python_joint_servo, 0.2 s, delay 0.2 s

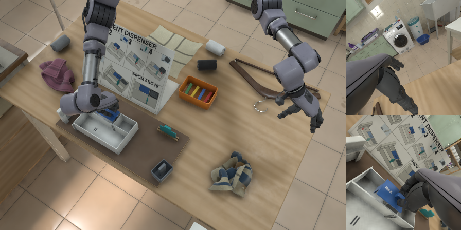R joints 11 31 60 61 -106 -155, 320 -446 101, 12 19 -97, -71 70 5, 7, tips 15 34 124, 21 56 126, 5 56 125, -12 43 56, -28 40 50. L joints 21 -6 84 147 79 -127, 590 189 224, 4 -4 -100, -62 -79 1, 96, tips 15 12 123, 26 -105 124, 5 -106 125, -16 -106 122, -40 -102 103. Torso joints 702. Base. Camera 1004 -354 1179, -49 12 -86, 23 97 0
right.servo_j([0.193, 0.546, 1.048, 1.059, -1.843, -2.699])
right.gripper.move(0.007)
right.move_thumb(0.015, 0.034, 0.124)
right.move_index(0.021, 0.056, 0.126)
right.move_middle(0.005, 0.056, 0.125)
right.move_ring(-0.012, 0.043, 0.056)
right.move_little(-0.028, 0.040, 0.050)
left.servo_j([0.371, -0.105, 1.457, 2.570, 1.387, -2.220])
left.gripper.move(0.096)
left.move_thumb(0.015, 0.012, 0.123)
left.move_index(0.026, -0.105, 0.124)
left.move_middle(0.005, -0.106, 0.125)
left.move_ring(-0.016, -0.106, 0.122)
left.move_little(-0.040, -0.102, 0.103)
torso.move(0.702)
base.move(0.000, 0.000, 0.000)

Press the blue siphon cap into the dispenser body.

right.servo_j([0.225, 0.527, 0.974, 1.022, -1.823, -2.743])
right.gripper.move(0.000)
right.move_thumb(0.015, 0.046, 0.120)
right.move_index(0.021, 0.050, 0.124)
right.move_middle(0.005, 0.048, 0.121)
right.move_ring(-0.012, 0.043, 0.055)
